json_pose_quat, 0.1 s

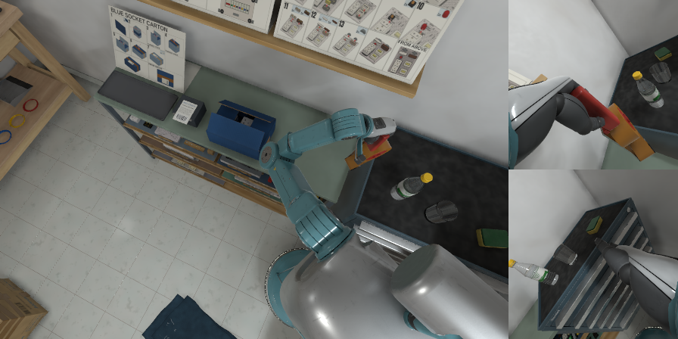R 252 -170 1050, 34 92 -22, 84 -39 -36, 29, tips 55 104 74, 27 143 97, 4 153 102. L 381 314 1296, 24 -8 -97, -91 33 -26, 16, tips 15 -29 124, 20 -60 126, 4 -61 125. Base. Camera -148 267 2072, 21 26 -94, 76 -65 -1
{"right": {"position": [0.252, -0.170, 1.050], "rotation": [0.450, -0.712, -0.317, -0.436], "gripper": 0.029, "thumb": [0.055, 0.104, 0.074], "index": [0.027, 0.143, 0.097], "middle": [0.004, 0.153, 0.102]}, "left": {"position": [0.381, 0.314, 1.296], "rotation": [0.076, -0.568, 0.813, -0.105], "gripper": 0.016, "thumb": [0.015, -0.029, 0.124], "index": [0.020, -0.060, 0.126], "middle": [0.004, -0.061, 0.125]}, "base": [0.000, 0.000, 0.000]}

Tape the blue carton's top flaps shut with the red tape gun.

{"right": {"rotation": [0.449, -0.712, -0.317, -0.436], "thumb": [0.055, 0.105, 0.074], "index": [0.027, 0.144, 0.097]}, "left": {"position": [0.380, 0.314, 1.298], "rotation": [0.078, -0.568, 0.812, -0.107], "gripper": 0.001, "thumb": [0.018, -0.057, 0.115], "index": [0.020, -0.039, 0.116], "middle": [0.005, -0.052, 0.121]}, "base": [-0.011, 0.035, 0.006]}
